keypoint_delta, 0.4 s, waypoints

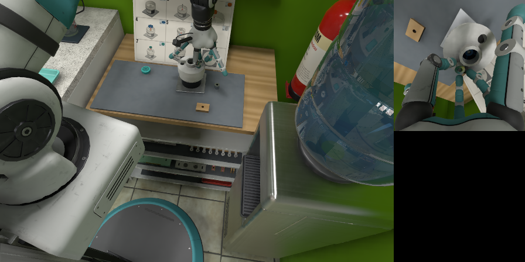R 26 575 705, 0 100 5, 40 -5 91, 31, tips 0 -23 147, 109 -36 133, 14 19 147, -14 19 147, -110 -36 132. Base. Camera 704, 1 83 55, 100 -2 0

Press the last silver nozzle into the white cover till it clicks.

R510477497504500490497500503t500499500i504499496m500501500r500500500l498500498
